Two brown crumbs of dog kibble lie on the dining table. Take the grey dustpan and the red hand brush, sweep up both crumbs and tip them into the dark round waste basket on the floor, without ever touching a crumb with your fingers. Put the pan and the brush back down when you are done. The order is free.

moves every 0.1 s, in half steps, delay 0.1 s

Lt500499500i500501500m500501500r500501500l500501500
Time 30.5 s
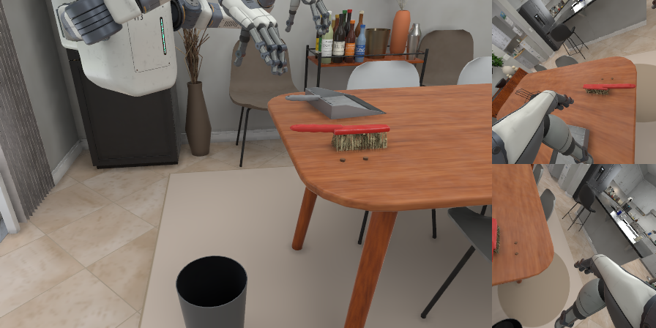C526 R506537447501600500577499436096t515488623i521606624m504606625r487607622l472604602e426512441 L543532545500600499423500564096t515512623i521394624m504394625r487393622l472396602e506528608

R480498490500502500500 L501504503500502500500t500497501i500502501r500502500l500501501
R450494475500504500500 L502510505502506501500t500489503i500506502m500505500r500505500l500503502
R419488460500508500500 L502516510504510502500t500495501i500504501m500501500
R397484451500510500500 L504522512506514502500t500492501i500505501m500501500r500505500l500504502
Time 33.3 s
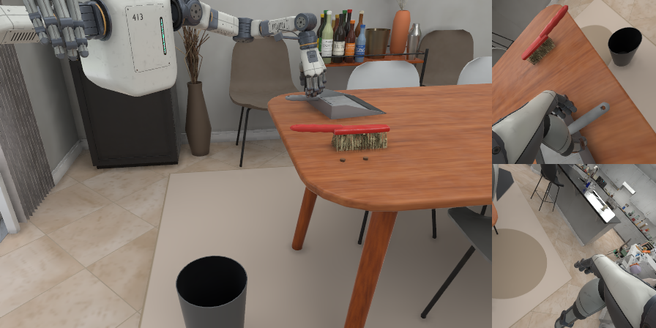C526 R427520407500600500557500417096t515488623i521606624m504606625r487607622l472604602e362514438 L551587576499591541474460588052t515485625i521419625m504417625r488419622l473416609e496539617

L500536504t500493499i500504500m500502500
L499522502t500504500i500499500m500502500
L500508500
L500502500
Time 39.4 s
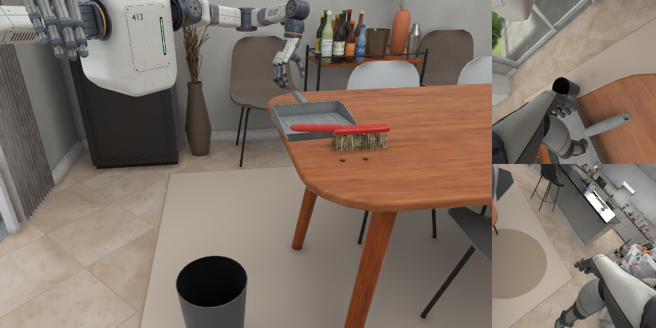C526 R427520407500600500556500417096t515488623i521606624m504606625r487607622l472604602e362514438 L537575563543590506584458535060t515490624i521416625m504416625r488415622l473412609e499530617

L514504426494458504500t500502501i500499500m500498501r500498500l500499500
L530504411492452508500i500499500e537538420
L547506398489448511500m500499500e541528407
L554506397487450510500r500499500
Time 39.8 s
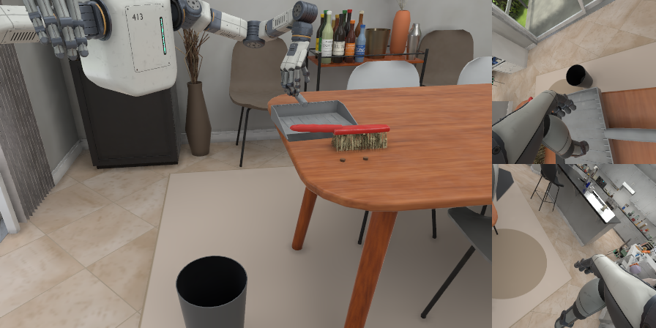C526 R427519407500600500556500417096t515488623i521606624m504606625r487607622l472604602e362514438 L542576545535593515569464562065t515493625i521413625m504413626r488413622l472410609e506541602

L555506397484450508500
L557506400482450508500
L557508400482450508500t500501500i500499500m500499500
L555508404481452505500
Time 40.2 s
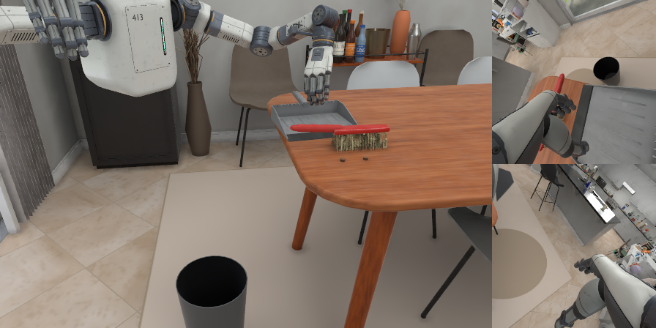C526 R427520407500600500556500417096t515488623i521606624m504606625r487607622l472604602e362514438 L553577523521597515542477587065t515493625i521413625m504413625r488412622l472411609e512545581

L555508404477450503500l500499500
L553508403478450502500
L546508409478452500500
L537508422481458499500
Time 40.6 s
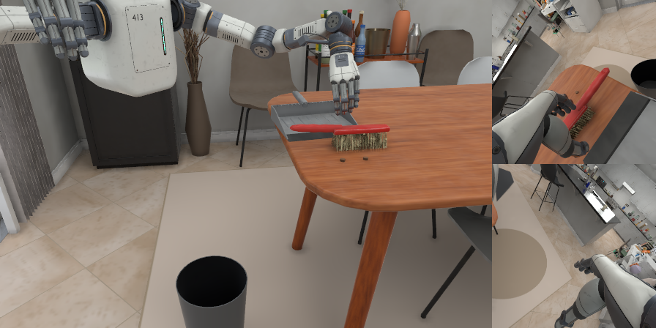C526 R427520407500600500556500417096t515488623i521606624m504606625r487607622l472604602e362514438 L565578501513599507508492599067t515494625i521412625m504412625r488412622l472410609e514543564

L527506446486472496500
L514506478493488497500
hold
hold
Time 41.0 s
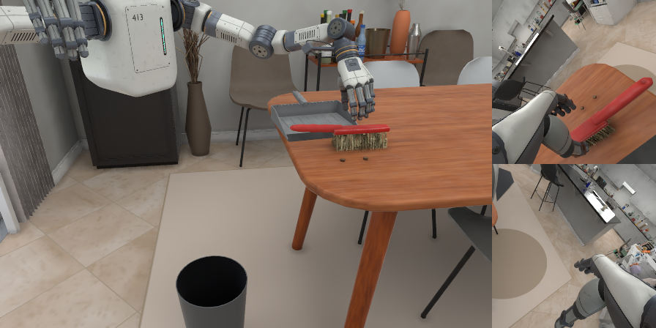C526 R427520407500600500556500417096t515488623i521606624m504606625r487607622l472604602e362514438 L569579491513599502491500600067t515494625i521412625m504412625r488412622l472410609e513542556

hold
L500500500
L500502500t500498500i500502500m500502500r500501500l500502500
L500512500t500497500i500503500m500501500
L500526500t500498500i500504500m500503500r500503500
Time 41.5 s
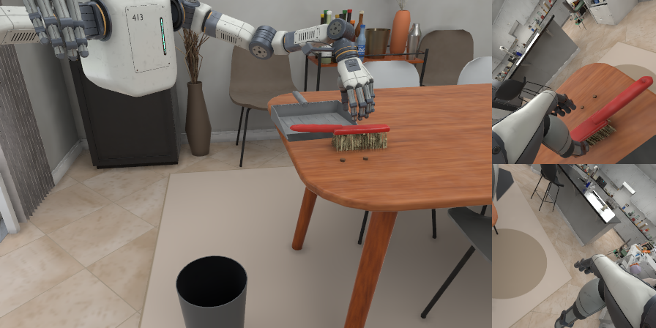C526 R427520407500600500556500417096t515488623i521606624m504606625r487607622l472604602e362514438 L569580491514599501491500600065t515493625i521413625m504413625r488413622l473413610e513542556

L500540500500498500500t500497500m500502500r500503500l499500499
L499548502t500488499i500507500m500504500r500504500l499500499
L499544502t499500500i500501500m500501500l499500499
L500536500t500491499i500506500m500505500l499498498
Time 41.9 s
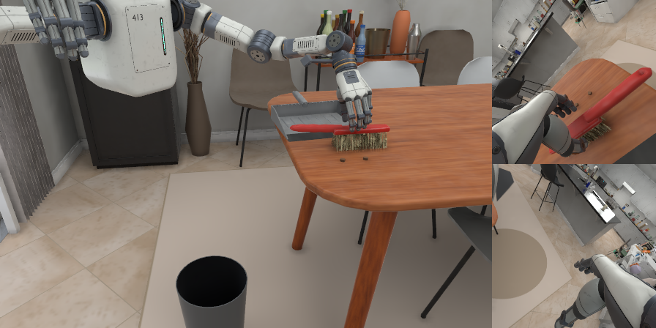C526 R427520407500600500556500417096t515488623i521606624m504606625r487607622l472604602e362514438 L569589492514599502490500599053t515486624i521419625m504416625r488416622l473418611e511545556

L500520500t500503500i500499500m500502500l499497498
Lm500501500
Li500497500
hold
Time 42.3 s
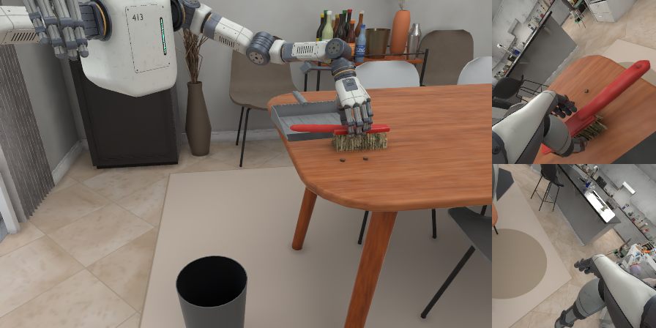C526 R427520407500600500556500417096t515488623i521606624m504606625r487607622l472604602e362514438 L569592492514599501490500599053t515487624i521419625m504418625r488417622l472416609e511547556

Lt500499500i500501500r500503500l500503500
L500498500t500494500i500503500m500501500
L498496499t500496500m500503500r500503500l500503500
Lt500488500i500512500m500512500r500512500l500512500
L499500502t500489500i500512500m500512500r500512500l500512500
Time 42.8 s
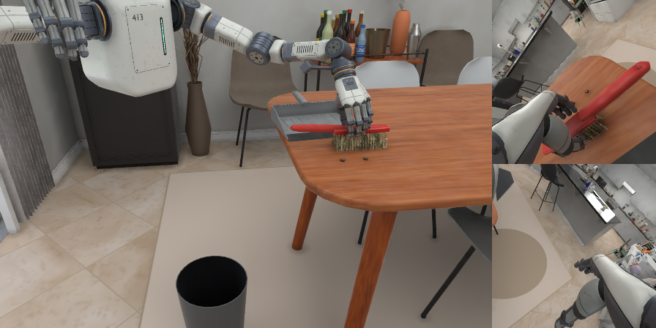C526 R427520407500600500556500417096t515488623i521606624m504606625r487607622l472604602e362514438 L569592491514599501490500599048t515484624i521421625m504420625r488421622l472419609e511547556

Lt500489500i500512500m500512500r500513500l500512500
Lt500499500i500501500m500512500r500506500l500508500
Lt501488497i500505498m500501499r500503499l501502500
Lt502473491i500511496m500502497r500504499
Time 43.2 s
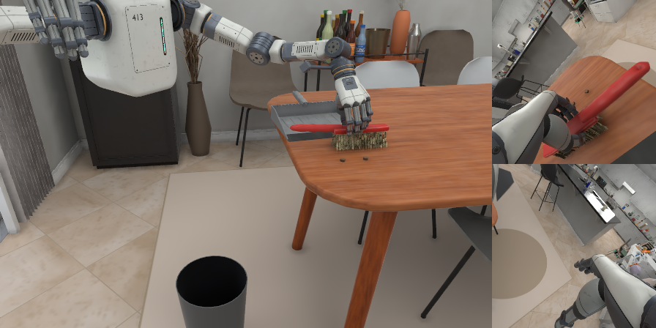C526 R427520407500600500556500417096t515488623i521606624m504606625r487607622l472604602e362514438 L569591492514599501490500599033t516480625i521431626m504433626r487433622l472434609e511547556

Lt503462485i499517494m500505496r500504499
Lt502465487i499519495m500508497r500505498
Li500522494m501510497r501507498l500501500
hold
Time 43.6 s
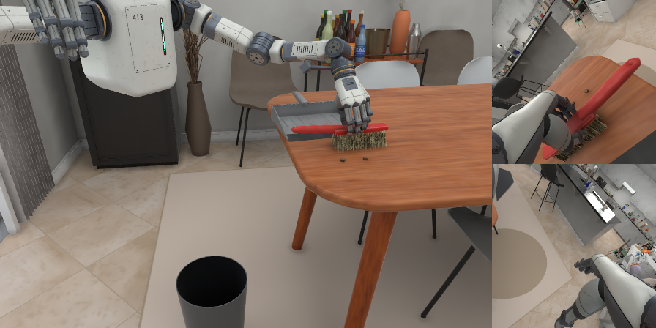C526 R427520407500600500556500417096t515488623i521606624m504606625r487607622l472604602e362514438 L569592492514599501490500599030t517475624i520429625m503430625r487432622l473433609e511547556

Lt501467487r501506498
L501498498
L499482491
L497464481496496498500
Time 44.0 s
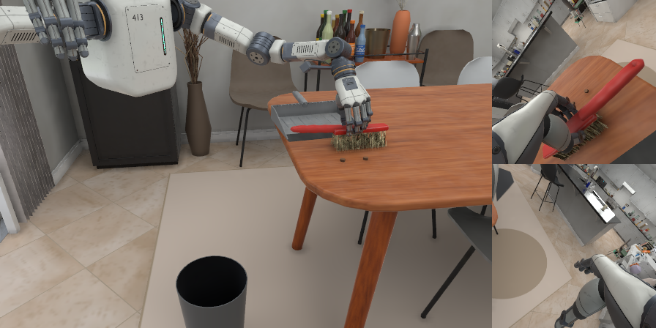C526 R427520407500600500556500417096t515488623i521606624m504606625r487607622l472604602e362514438 L569591492514599502490500599030t517475624i522430626m504430625r488432622l473434609e511547556

L497460451490488498500
L494470422485482500500
R501500498 L489484402481478499500
L488494398480476496500
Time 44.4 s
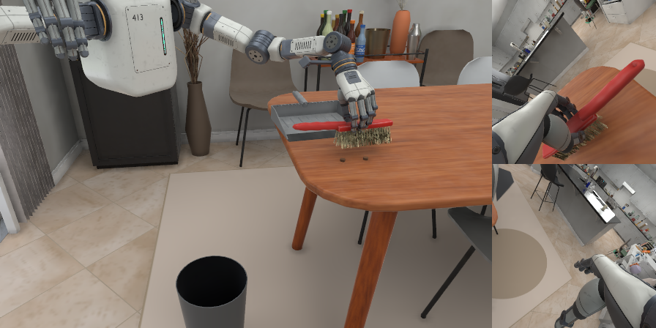C526 R427520407500600500556500417096t515488623i521606624m504606625r487607622l472604602e362514438 L568585478514599495480508598030t517475624i522430626m504431625r488432622l473434609e510545551

L490500409483478495500
L490500424484484496500t500466487r500505498
L495498459491492496500
L499498487496496498500
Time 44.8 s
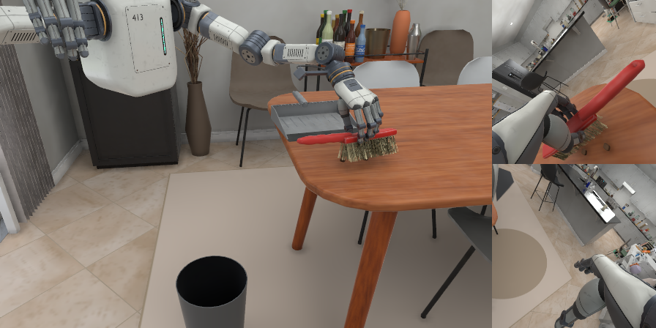C526 R427520407500600500556500417096t515488623i521606624m504606625r487607622l472604602e362514438 L565585460518597485467520592030t517475624i522430626m504431625r487431622l473434609e506543539

L500500500
hold
hold
L500510500501502498500
L501524503501506498500
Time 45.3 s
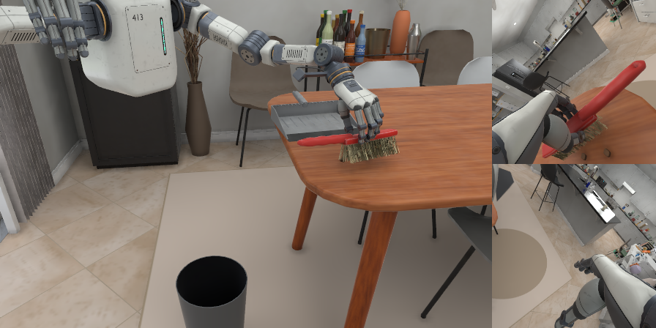C526 R427520407500600500556500417096t515488623i521606624m504606625r487607622l472604602e362514438 L565585459518597485466521592030t516475624i522430626m504431625r487431622l473434609e505543538

L496532509501508498500
L495528517501506498500
L490518528500504500500
L487506538500502500500
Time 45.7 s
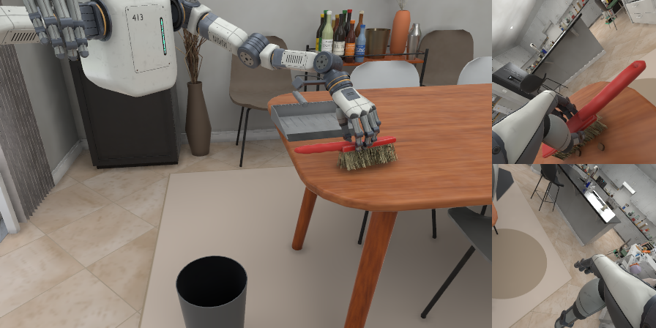C526 R427520407500600500556500417096t515488623i521606624m504606625r487607622l472604602e362514438 L565591461519597485470521593030t516475624i522430626m504431625r487431622l473434609e505546540

L485500548503504499500
L483498551506506502500
L482500555507508503500t499466487i498521493r501505499e509516556
L482500553509508504500
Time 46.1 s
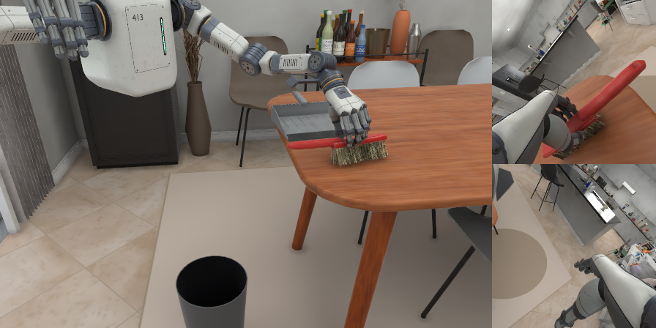C526 R427520407500600500556500417096t515488623i521606624m504606625r487607622l472604602e362514438 L561592471518597486473519594030t516475624i522430626m504431625r487431622l473434609e505554552

L483500558509510504500
L485500557509510504500
L487500557510510502500
L485500557510510502500
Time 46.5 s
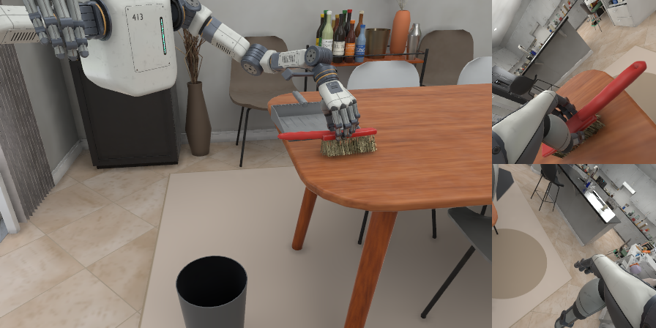C526 R427520407500600500557500417096t515488623i521606624m504606625r487607622l472604602e362514438 L558592484515598491480512597030t515475624i520430625m504430625r488431622l473434609e506557563

L488502549510508502500
L493502538507506503500
L495502522
L498502510502502501500
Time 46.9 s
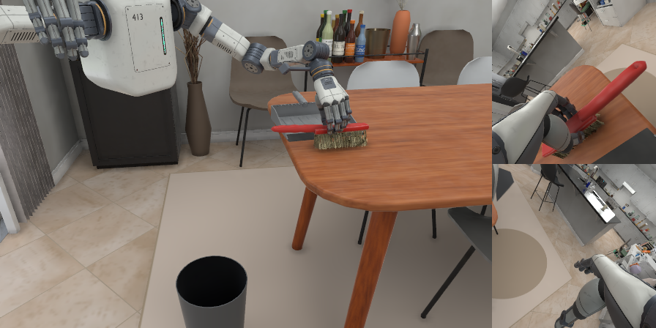C526 R427520407500600500556500417096t515488623i521606624m504606625r487607622l472604602e362514438 L555592494513599496485506599030t515475624i520430625m504430625r488431622l473434609e507557571

hold
hold
L496500526
L490498554
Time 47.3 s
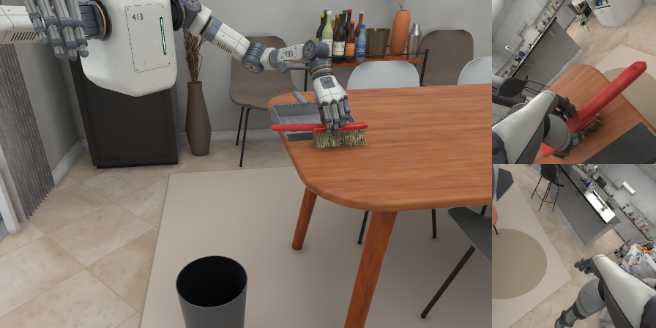C526 R427520407500600500556500417096t515488623i521606624m504606625r487607622l472604602e362514438 L555592496513599496486506599030t515475624i520430625m504430625r488431622l473434609e507557572

L486494574
L485488583
L484482586
L484480586
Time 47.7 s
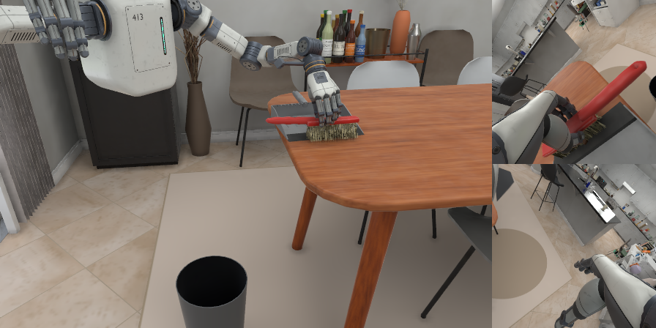C526 R427520407500600500556500417096t515488623i521606624m504606625r487607622l472604602e362514438 L552591511513599496486506599030t515475624i520430625m504430625r488431622l473434609e504557587

L487482568
L492484546
L496478526
L499468508
